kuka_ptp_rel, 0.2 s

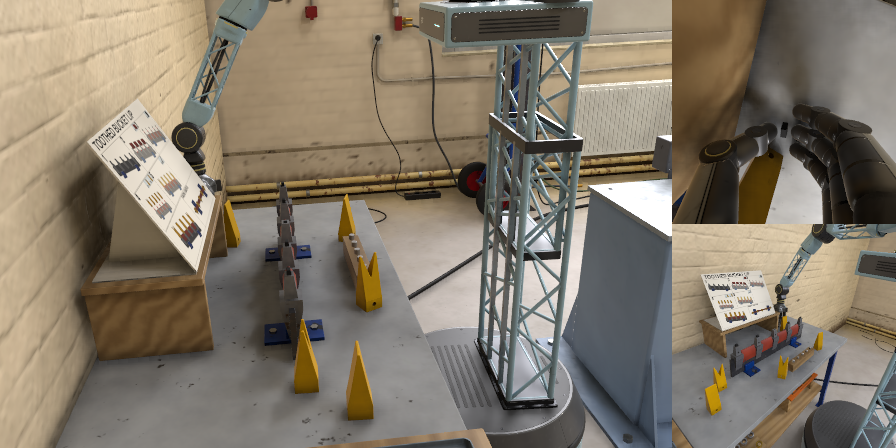R joints 14 88 16 69 -20 30 73, 777 -21 26, -5 13 -99, 37 -92 -14, 18, tips 0 -21 176, 30 19 178, 0 20 178, -30 20 178. Torso joints 830. Camera 425 1503 660, -1 -93 -37, -100 2 -4

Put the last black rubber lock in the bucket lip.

GRIP(8.8)
SET_thumb({thumb_x 0.0, thumb_y 5.7, thumb_z -0.6})
SET_index({index_x 0.0, index_y -5.8, index_z -0.4})
SET_middle({middle_x 0.0, middle_y -4.5, middle_z -0.3})
SET_ring({ring_x 0.0, ring_y -5.8, ring_z 0.0})
